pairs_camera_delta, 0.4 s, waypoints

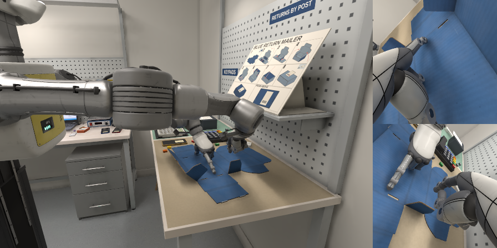R 206 130 732, 27 90 34, -13 -31 94, 0, tips 27 85 102, 31 118 131, 5 44 70, -11 40 64. L 88 189 905, 14 88 45, -54 -31 79, 104, tips 6 36 119, 48 -162 91, 6 -44 69, -11 -41 63. Base. Camera 425, -2 -96 -28

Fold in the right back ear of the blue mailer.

R: position x=-1 y=-1 z=-1 rotation rx=+0.0 ry=+0.0 rz=-0.1 thumb thumb_x=+0 thumb_y=+0 thumb_z=+0 index index_x=+0 index_y=+0 index_z=+0 middle middle_x=+0 middle_y=+0 middle_z=+0 ring ring_x=+0 ring_y=-1 ring_z=+0 | L: position x=-17 y=-29 z=+7 rotation rx=-7.3 ry=+4.5 rz=-1.3 thumb thumb_x=+1 thumb_y=-12 thumb_z=+7 index index_x=-15 index_y=+13 index_z=+20 middle middle_x=+0 middle_y=-1 middle_z=+5 ring ring_x=+0 ring_y=-1 ring_z=+4
